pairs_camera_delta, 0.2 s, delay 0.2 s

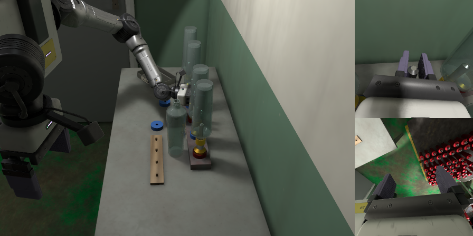R -212 77 529, -1 81 59, -15 58 -80, 94. L 108 -91 1414, 98 12 -14, -19 58 -80, 25. Base. Camera 915, 2 -81 -59

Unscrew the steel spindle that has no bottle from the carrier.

R: position x=-1 y=+0 z=-2 rotation rx=-0.1 ry=+0.0 rz=+0.0 | L: position x=-24 y=+1 z=+2 rotation rx=-0.1 ry=+3.4 rz=+3.0 grip=-2 | base forward=+0 left=+0 turn_left=-0.1
